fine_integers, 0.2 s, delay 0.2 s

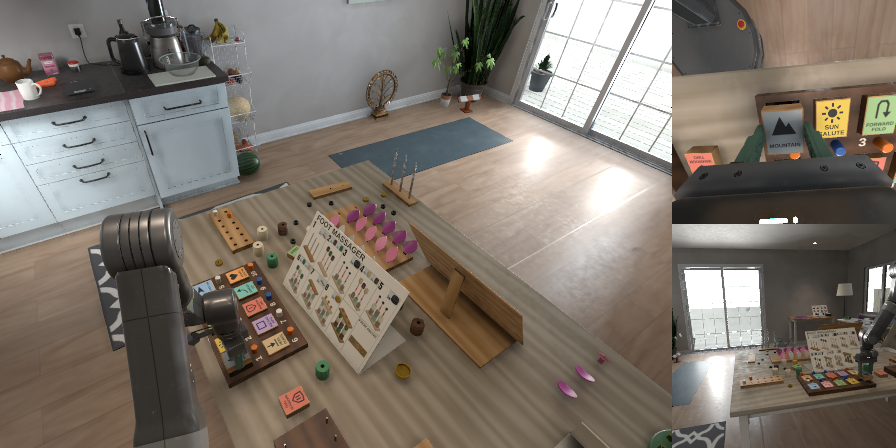R 256 402 68, 0 0 -100, 0 100 0, 53. Base. Camera 164 -209 1042, 42 63 -65, 84 -54 3
25598,40231,6829,26,31405,-42,5317,0,0,0

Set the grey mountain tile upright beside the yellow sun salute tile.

25729,40223,6087,49,31392,-35,4219,1,5,1
